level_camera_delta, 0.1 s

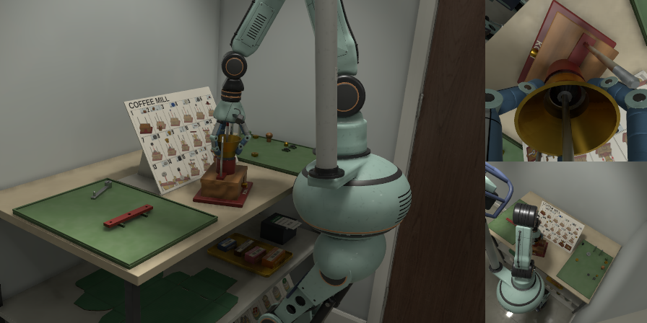R -27 417 1365, -4 100 1, -98 -4 18, 56, tips 0 -36 146, 31 17 146, -32 17 146. Base. Camera 563, 2 32 95, 100 -6 0

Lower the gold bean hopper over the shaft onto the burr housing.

R500499500500500500508t500495500i504502500m496502500 B500500500
